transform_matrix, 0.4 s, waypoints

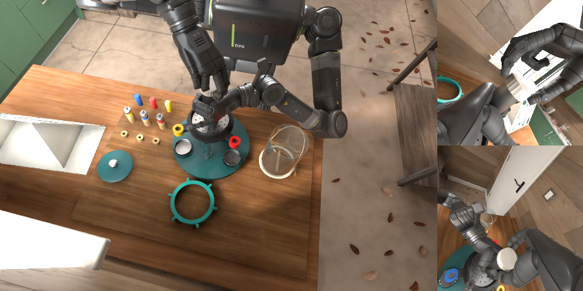R 461 -70 325, -1 -1 -100, 63 78 -1, 51, tips 14 13 124, 24 79 125, 6 80 125, -10 41 64, -22 40 58. L 454 -132 257, -15 -99 -3, -99 15 -1, 42, tips 15 25 115, 20 -33 76, 6 -31 74, -8 -27 72, -29 -116 93. Base. Camera 828 25 755, -44 -8 -89, -21 98 1
right matrix: -0.780 0.625 -0.007 0.461 0.625 0.780 -0.011 -0.070 -0.002 -0.013 -1.000 0.325; gripper: 0.051; thumb: 0.014 0.013 0.124; index: 0.024 0.079 0.125; middle: 0.006 0.080 0.125; ring: -0.010 0.041 0.064; little: -0.022 0.040 0.058
left matrix: -0.013 -0.989 -0.145 0.454 -0.029 0.146 -0.989 -0.132 0.999 -0.008 -0.031 0.257; gripper: 0.042; thumb: 0.015 0.025 0.115; index: 0.020 -0.033 0.076; middle: 0.006 -0.031 0.074; ring: -0.008 -0.027 0.072; little: -0.029 -0.116 0.093
base: 0.000 0.000 0.000

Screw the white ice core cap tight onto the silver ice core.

right matrix: -0.964 -0.264 -0.002 0.463 -0.264 0.964 -0.007 -0.070 0.003 -0.006 -1.000 0.325; thumb: 0.015 0.013 0.124; index: 0.024 0.080 0.125; ring: -0.010 0.041 0.066; little: -0.021 0.039 0.060
left matrix: -0.013 -0.989 -0.147 0.454 -0.028 0.147 -0.989 -0.132 1.000 -0.009 -0.030 0.257; gripper: 0.044; thumb: 0.015 0.026 0.115; index: 0.020 -0.035 0.071; middle: 0.007 -0.033 0.067; ring: -0.009 -0.030 0.065
